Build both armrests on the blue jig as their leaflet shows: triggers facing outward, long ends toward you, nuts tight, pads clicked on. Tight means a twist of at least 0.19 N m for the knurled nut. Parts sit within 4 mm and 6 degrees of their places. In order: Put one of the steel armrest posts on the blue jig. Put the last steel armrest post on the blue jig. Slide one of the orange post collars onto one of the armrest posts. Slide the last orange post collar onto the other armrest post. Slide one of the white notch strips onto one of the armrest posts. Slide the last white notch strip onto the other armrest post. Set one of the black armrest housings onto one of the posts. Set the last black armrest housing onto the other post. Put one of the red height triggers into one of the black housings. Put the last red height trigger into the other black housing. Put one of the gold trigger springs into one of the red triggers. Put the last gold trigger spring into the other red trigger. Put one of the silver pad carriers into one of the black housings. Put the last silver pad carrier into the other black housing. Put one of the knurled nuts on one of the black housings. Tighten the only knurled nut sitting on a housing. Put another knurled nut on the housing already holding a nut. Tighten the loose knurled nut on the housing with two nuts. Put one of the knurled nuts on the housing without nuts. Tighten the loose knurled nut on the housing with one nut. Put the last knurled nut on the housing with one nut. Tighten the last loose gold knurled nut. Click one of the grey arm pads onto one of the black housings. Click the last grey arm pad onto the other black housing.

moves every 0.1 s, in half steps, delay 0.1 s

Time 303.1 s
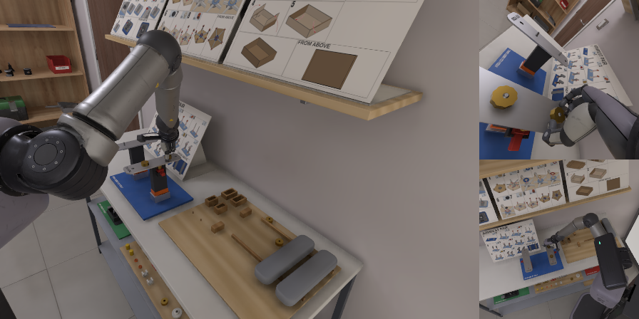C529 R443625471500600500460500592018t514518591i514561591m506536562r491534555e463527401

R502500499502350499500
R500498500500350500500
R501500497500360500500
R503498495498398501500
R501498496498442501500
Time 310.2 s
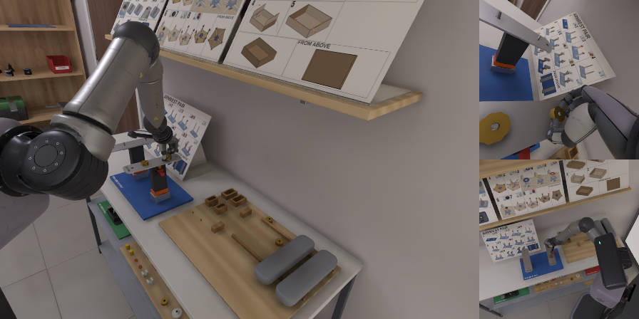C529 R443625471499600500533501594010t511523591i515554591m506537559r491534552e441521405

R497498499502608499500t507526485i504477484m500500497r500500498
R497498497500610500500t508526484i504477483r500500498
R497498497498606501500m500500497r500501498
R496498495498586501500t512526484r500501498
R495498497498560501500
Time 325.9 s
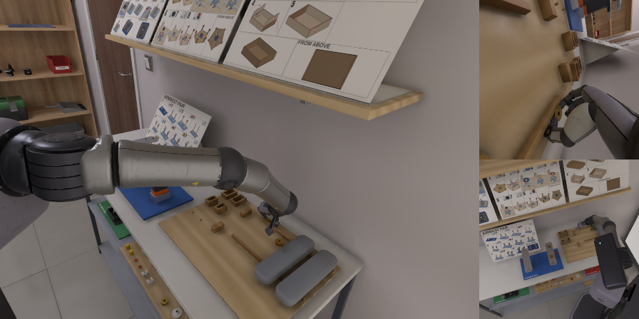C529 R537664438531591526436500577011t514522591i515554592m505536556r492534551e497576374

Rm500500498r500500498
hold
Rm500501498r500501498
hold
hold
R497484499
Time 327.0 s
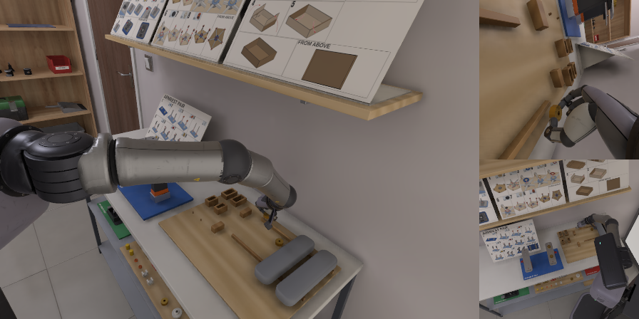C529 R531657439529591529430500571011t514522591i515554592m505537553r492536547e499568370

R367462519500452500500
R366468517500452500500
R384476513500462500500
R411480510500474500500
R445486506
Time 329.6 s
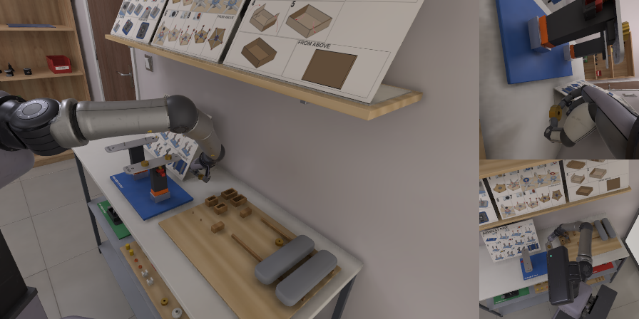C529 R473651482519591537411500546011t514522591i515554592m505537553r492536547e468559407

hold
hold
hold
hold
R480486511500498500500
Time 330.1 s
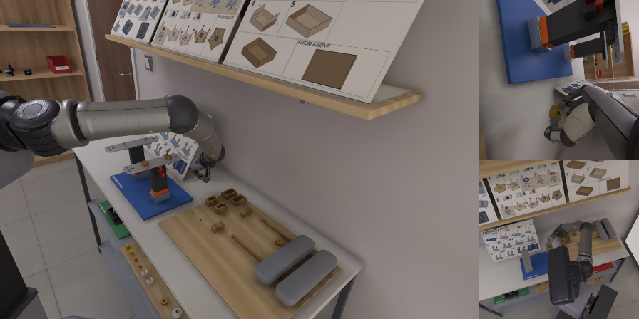C529 R472651483519591536411500546011t514522591i515554592m505537553r492536547e468559407

R460472526500494500500
R432454550500486500500
R413438567500474500500
R393428571500460500500
R376420566500448500500
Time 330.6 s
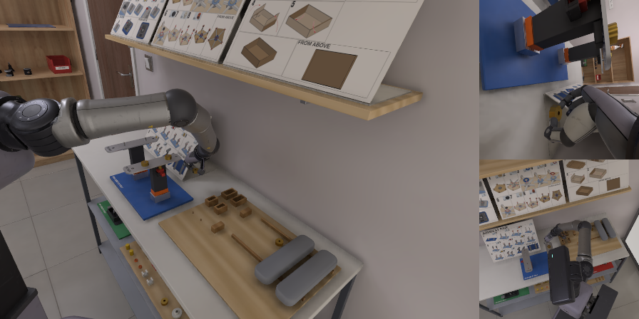C529 R462644490516591538408500538011t514522591i515554592m505537553r492536547e465554414

R364420547500438500500
R356420529500432500500
R351424509500432500500
R349424497500432500500
R348428485500436500500
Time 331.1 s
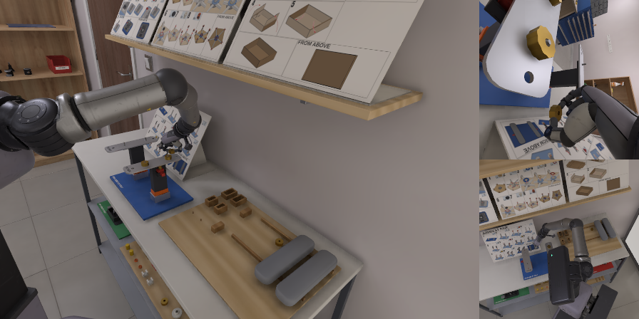C529 R435629499499591541400500497011t514522591i515554592m505537553r492536547e457544424

R346430479498442501500e452446535
R348436479498452501500
R356442478498462501500
R379458483500474500500
R408476488500482500500
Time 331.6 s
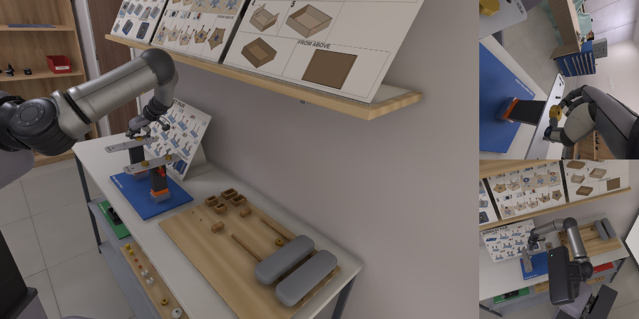C529 R403615495484591537408500461011t514522591i515554592m505538553r492536547e448535431

R443498493t499504498
R470514497
R487518498
hold
hold
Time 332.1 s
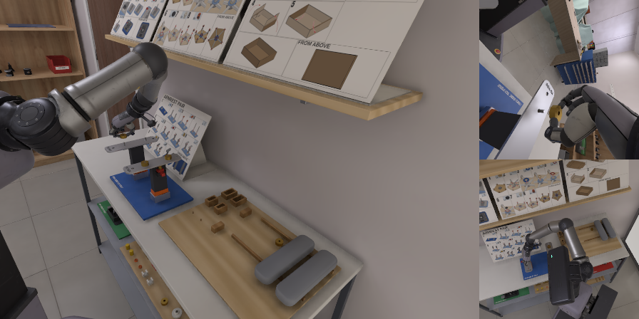C529 R396616494482591536410500457011t514522591i515554592m505537553r492536547e446535434

hold
hold
R498500501
R498504501
R498508501
R497510499497500499500
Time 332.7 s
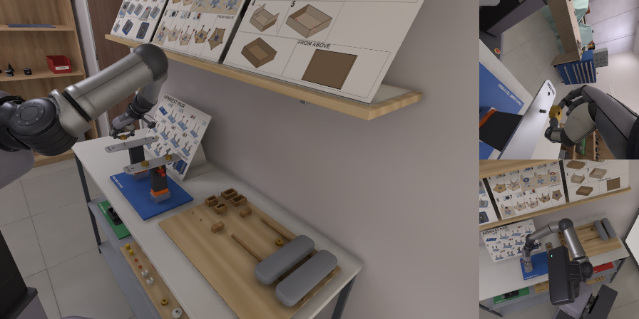C529 R396617495482591537410500457011t514522591i515554592m505537553r492536547e446536434

R496512499
R496514499497500497500
R496514499
R497512499
R497512499
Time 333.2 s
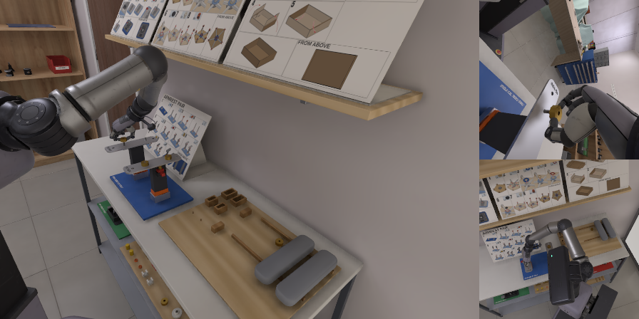C529 R395620495483592535410500457011t514522591i515554592m505537553r492536547e445537436

R497510499
R497510499
R497510499
R497510499
R497510499
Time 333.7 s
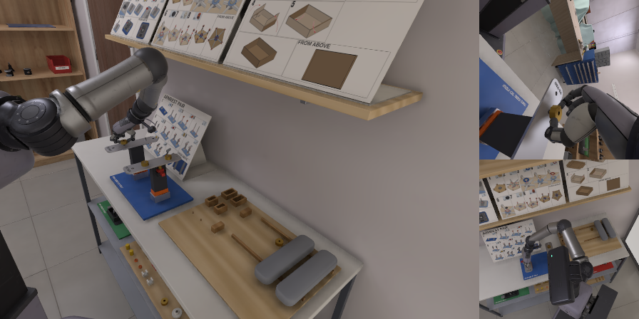C529 R395623495484592535410500457011t513522591i515554592m505537553r492536547e445538436

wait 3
Rt500503499i501495499
Rt500501500i500499500
Rt500499500i500501500
Rt500497500i500502500
Rt500496500i500503500
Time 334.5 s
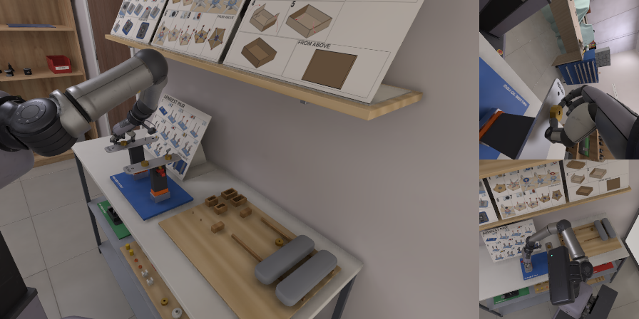C529 R395624494484592535410500457013t513521591i514556592m505537553r492536547e445539437

Rt499495500i499504500
Rt500498500
Rm500499504r500499504
R497498499492500496500m500500505r500498505
R498498501473500488500i500501499m500500505r500498506
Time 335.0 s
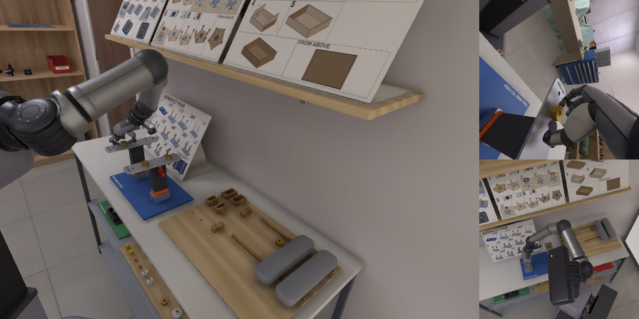C529 R395624494484593533410500457018t513518591i514560592m505537557r492534551e444539437

R498498501455502479500m500500505r500499505
R496498501443502473500m500499504
R496498501447500473500m500500503
R496498501462500481500r500500501
hold
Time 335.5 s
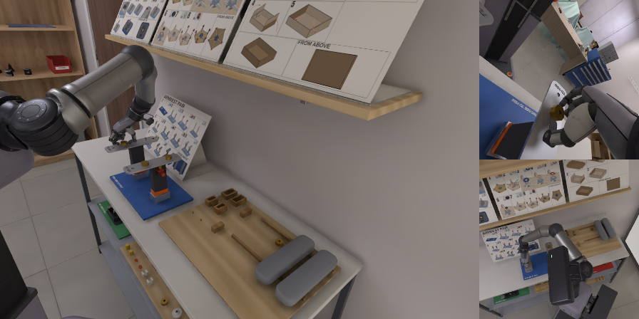C529 R396624494498600504409500458019t513518591i514561591m505537562r492534555e431538446

hold
hold
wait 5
R499500496
hold
hold
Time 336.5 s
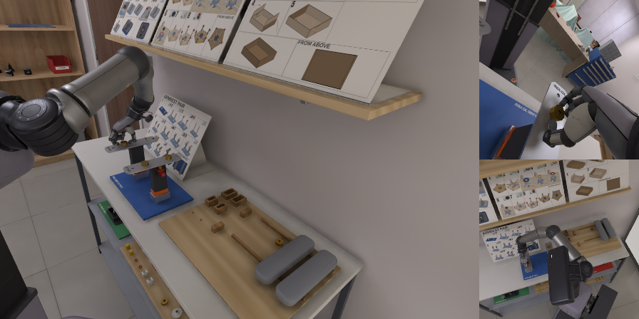C529 R396624494500600500409500458019t513518591i514561591m505537562r492534555e430539447

R497498499
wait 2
R497498499500502500500t501505499i500495500
R497498499500506500500
R497498499500510500500t501504500i501495500
R497496499500512500500t501502500i501495500
R497496499500516500500t500498500i500499500
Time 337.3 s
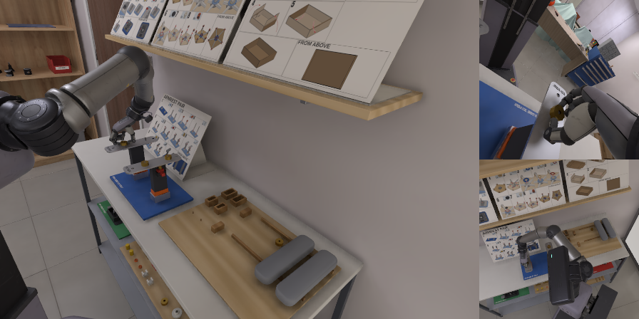C529 R396624494500600500408500461013t514522590i514556591m505537562r492534555e430538447

R497498499500526500500t500501499i500497499r500500499
R499498498500562500500t500505498i501495497m500500497r500500497
R500498500500604500500t500507498i501493497e532454456
R502498499500636500500t501506498
R501498497500650500500t501508497i501492497m500500497r500500498
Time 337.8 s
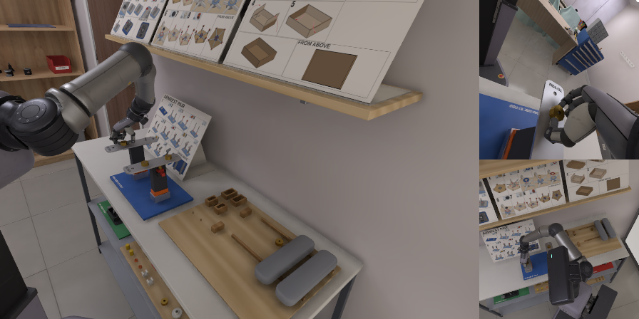C529 R396624494500600500400500498011t513522590i515555591m505537559r492534553e435532441

R501498497500656500500r500500498
R501498497500658500500m500500497r500500498
R503498497500658500500m500500497r500500498
R503498495500658500500e468470498
R503498495500658500500m500500498r500500498
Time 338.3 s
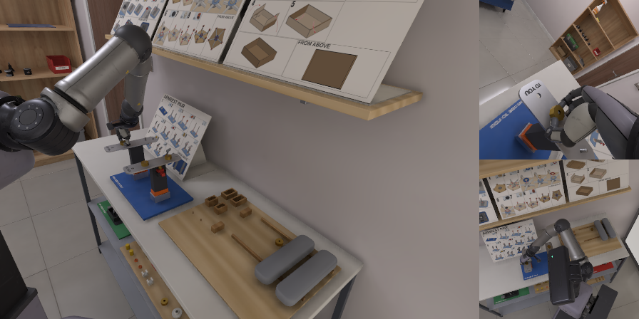C529 R396624494499600500450500586011t514523590i514555591m505537555r492534550e434523435

R502498493499658498500e428486532
R502498493499658498500
R499500492499658498500t502507497m500501499r500501499
R498500494499658498500
R494500494499656498500
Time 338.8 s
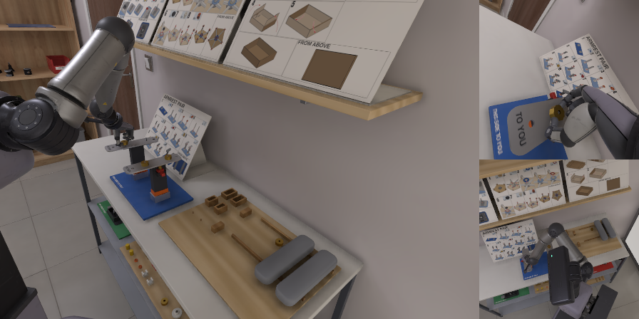C529 R397624494499600500553500585011t514523590i515555591m505538553r492534548e418522442

R494500494497656499500
R492502494498656501500r500501499
R492502494498658501500
R491502497500658500500
R491500499498658501500
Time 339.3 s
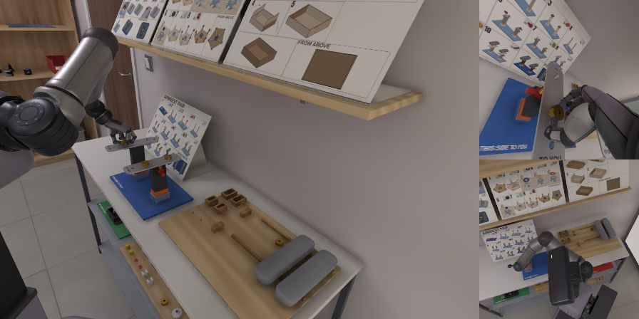C529 R397624493500600500600500494011t514523590i515555591m505538553r492536547e408532451

R492500501498650501500
R494500500498608501500
R496500499500562500500
hold
hold
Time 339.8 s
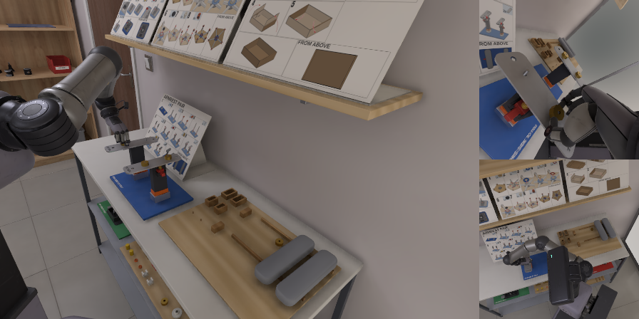C529 R396624493500600500566500425011t515523590i515555591m505538553r492536547e408541455

hold
hold
R500498500500484500500t500506498i501493498
R500498500500464500500t500502499i500498499
R499498498500424500500t500499500i500501500
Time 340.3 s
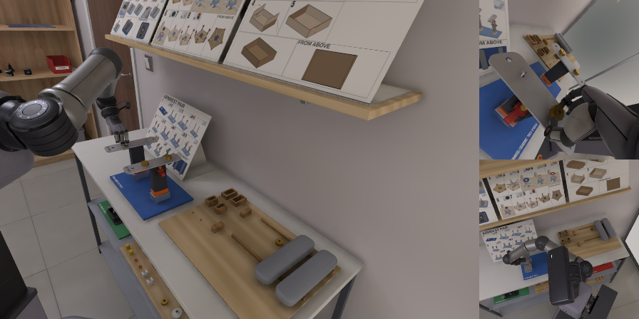C529 R396624493500600500569500428011t515523591i514555592m505538553r492536547e408541455

R499498498500388500500t500498500i500502500
R499498498500362500500t499496500i499503500e503436472
R499498498500350500500t499496500i500503500
R499496498500344500500i499503500
R499496498500344500500i500502500m500499504r500499504
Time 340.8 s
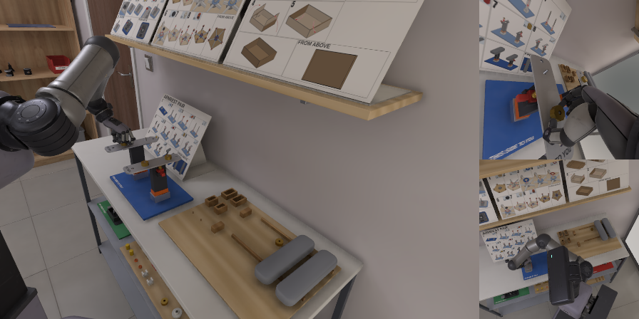C529 R396624493500600500600500497017t514519590i514559592m505538553r492536547e409530449

R497498499500342500500m500498506
R497498499500342500500m500499506r500499505
R495498497500342500500m500500505r500499505
R494498496500342500500
R494498496500342500500m500500502r500500503
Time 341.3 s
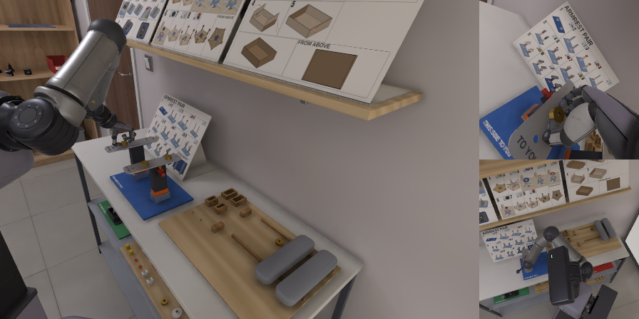C529 R397624494500600500550500587018t514518591i514560592m505537560r492534553e422522440

R497500497502342499500
R499500498502344499500m500500501
R499500498502344499500
R502500499502344499500
R504500499499342498500e520542521
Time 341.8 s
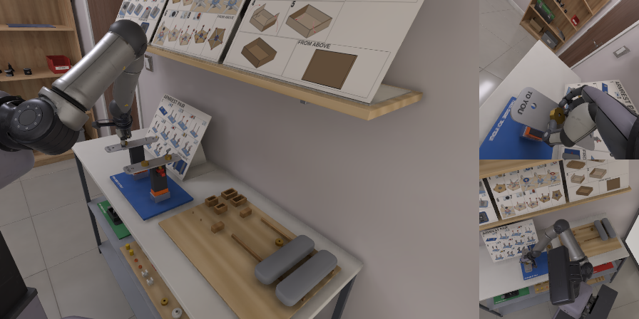C529 R395624494499600500447499585018t514518591i514560592m505537562r492534555e436524435

R504500499499342498500
R504500499499344498500
R502500499500344500500e467564559
R501498497500352500500
R499498498498392501500
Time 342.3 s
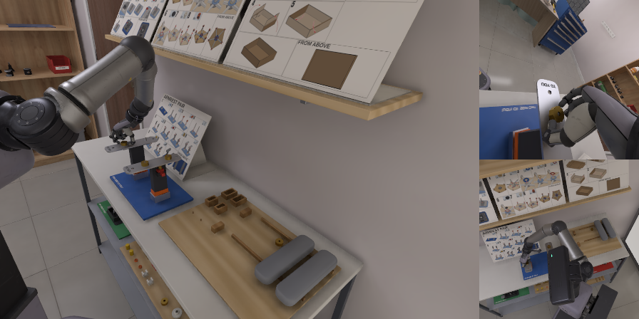C529 R396624494500600501401500484018t514518591i514560592m505537562r492534555e433535444

R497496497498438501500
hold
hold
hold
hold
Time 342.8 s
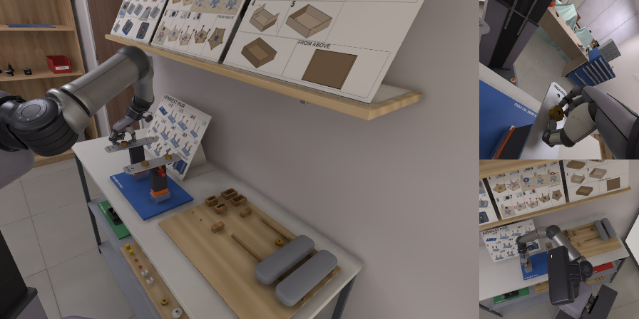C529 R396624494500600500409500458018t514518591i514560592m505537562r492534555e430539447

R499500498499502498500t500504500i500495500
R499500498499506498500t500505500
R499498498500508500500i500495500
R497498499500512500500t500503500i501495500
R497498499500516500500t500499499i501498499
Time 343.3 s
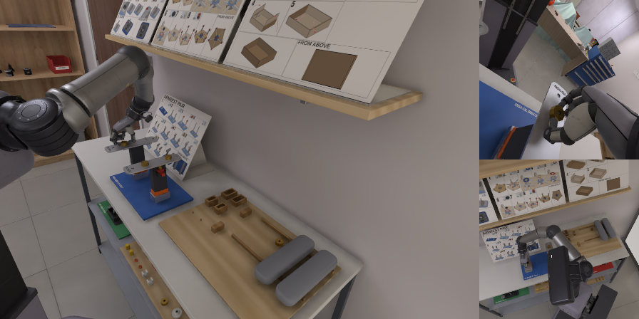C529 R396624494500600500408500461012t514521591i514556592m505537562r492534555e430538447

R497498499500526500500t500502498i501495497m500500499r500500499
R499498498500562500500t501506497i501493496m500500497r500500497
R500498500500604500500t501507498
R501498497500636500500t501508498i501492497m500500497
R501498497500650500500m500500497r500500498
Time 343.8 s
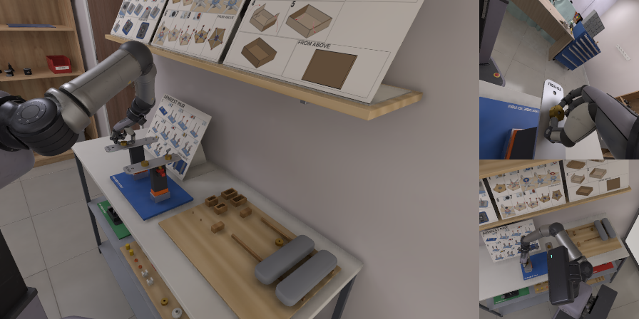C529 R396624494500600500400500508011t514522590i515555591m505537559r492534553e435533441

R501498497500656500500r500500498
R501498497500658500500m500500497r500500498
R501498496500658500500e477456480
R503498495500658500500m500500498r500500498
R504498492499658498500m500500498
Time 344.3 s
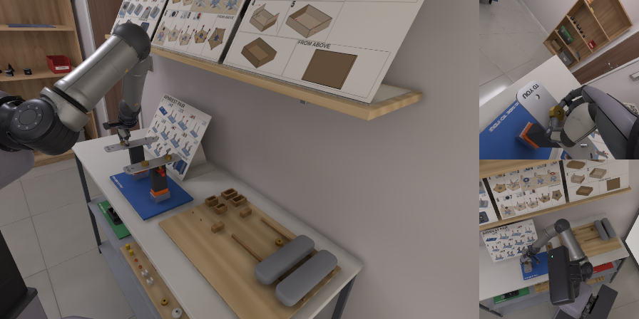C529 R396624494499600500459500591011t514522591i514555592m506537555r492534550e434523435

R504498492499660498500
R502500493501660497500m500501498r500501498e404490542
R500500494501658497500
R497500492499658498500
R496500493499658498500
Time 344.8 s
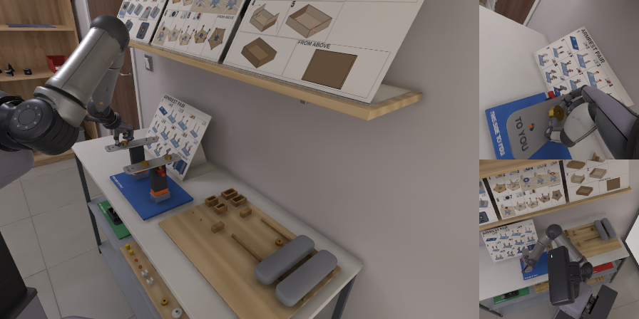C529 R397624494499600500561500579011t514522591i515554592m506538553r492535547e417521442

R494500494499658498500r499501499
R492502494498658501500
R492502494498658501500
R492502494498658501500
R491502497498658501500
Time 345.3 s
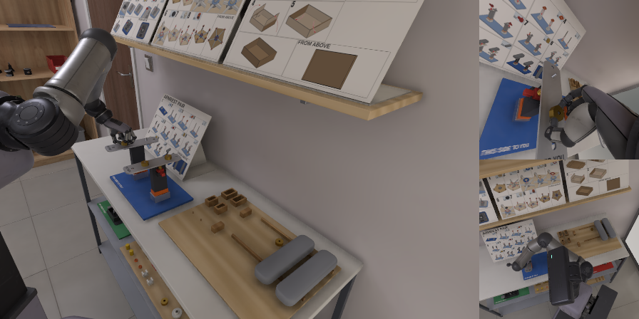C529 R397624493500600500599500483011t514522591i515554592m506538553r491536547e407532451

R491500499500650500500
R494500500500610500500
hold
hold
hold
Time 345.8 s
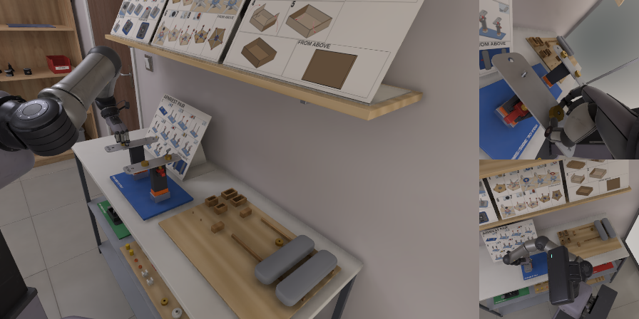C529 R396624493500600500565500424011t514522591i514555592m506538553r491536547e407541455

hold
hold
R497498499500486500500t501506497i501494497
R497498499500464500500t500502499i500498499
R499498498500426500500t500499500i500501500
R499498498500388500500t499497500i500502500
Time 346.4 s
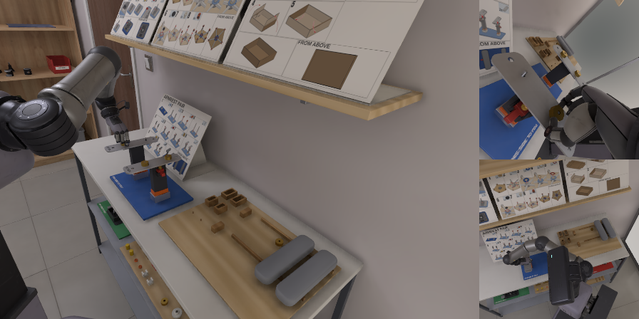C529 R396624493500600500572500431011t514523591i514555592m506538553r491536547e407539454

R499498498500362500500t499496501i500503500e501434470
R499498498500348500500t499495501i500504500
R499498498500344500500t499498500i499504500m500500501r500500501
R499498496500344500500t500499499m500499504r500499504
R499498496500344500500m500500505r500499505
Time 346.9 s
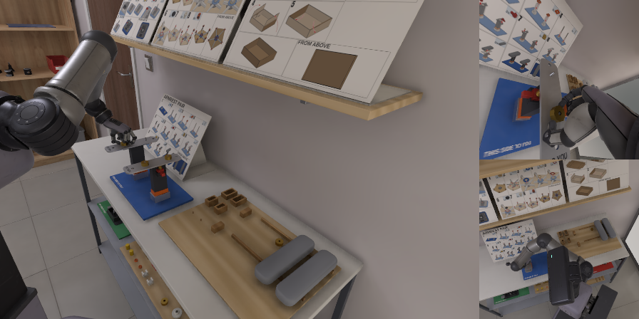C529 R397624494500600500596500529019t513517591i514561592m506537554r491536548e410527448

R497498497500342500500m500500505
R497498497499342498500m500500505r501499504
R495498497499342498500m500499504r501499504
R495498497500342500500m500499503
R497500497500342500500
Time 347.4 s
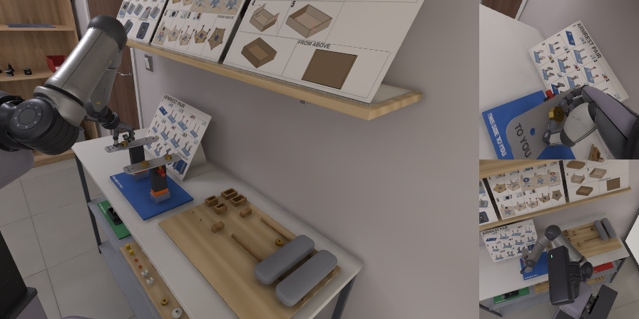C529 R396624494500600500530500595019t514517590i514561592m506537561r492534554e424520439

R499500496500342500500r500500501
R501500497502344499500
R502500499502344499500
R504500499502344499500e529548518
R504500501499344498500
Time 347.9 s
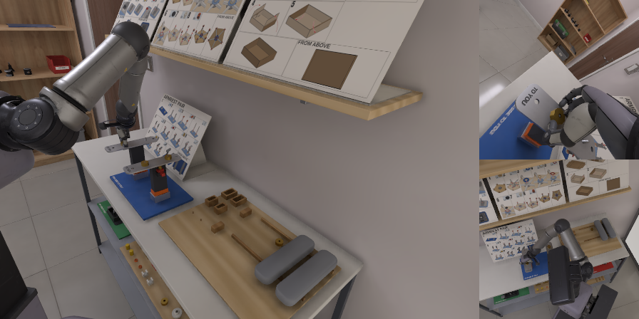C529 R395624494500600500430500572019t514517590i514561592m505536562r492534555e437526435

R503498501499344498500
R500498500500342500500
R501498497498350501500
R501498496498392501500
R499498496498438501500
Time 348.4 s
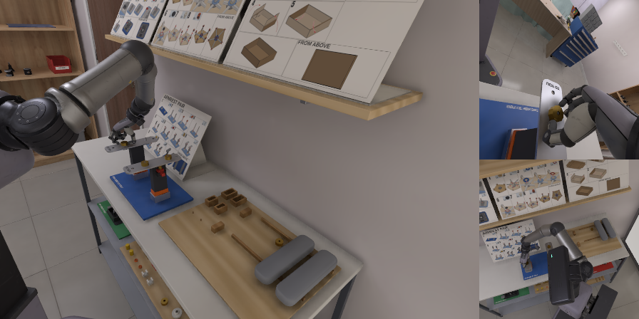C529 R396624494500600501403500475019t514517590i514561592m505536562r492534555e432538446

hold
hold
hold
hold
R497498499500504500500t501504500i501495499
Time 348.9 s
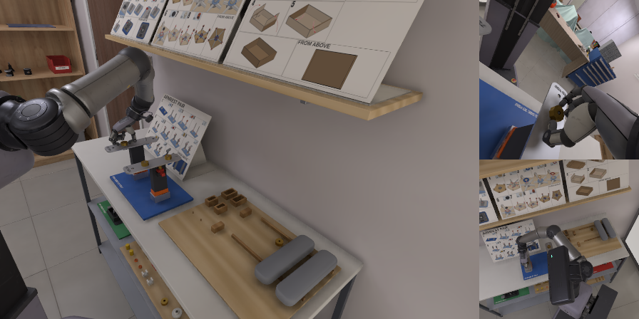C529 R396624494500600500409500458019t514518590i514561592m505536562r492534555e430539447

R499498498500506500500t501505500
R499498498500510500500i501495500
R499498498500512500500i500495500
R497498499500516500500t500497500i499500500
R497498499499526498500t500501499i500498499r500500499
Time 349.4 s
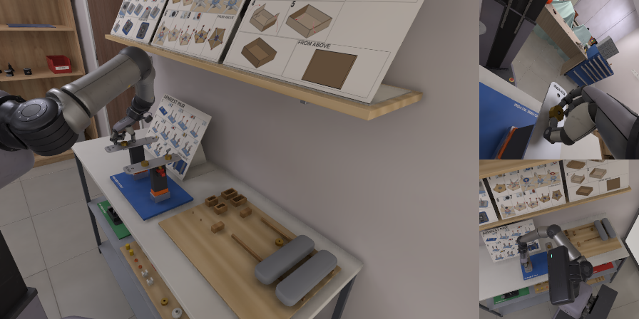C529 R396624494500600500407500463013t514521591i514556592m505536562r492534555e431539446

R499500498499564498500t500505498i501495497m500500498r500500497
R500498500500604500500t500507498i501493497m500500497
R499498498500634500500
R501496497501650502500t501507498i501492498m500500497r500500498
R501496497501656502500m500500497r500500498
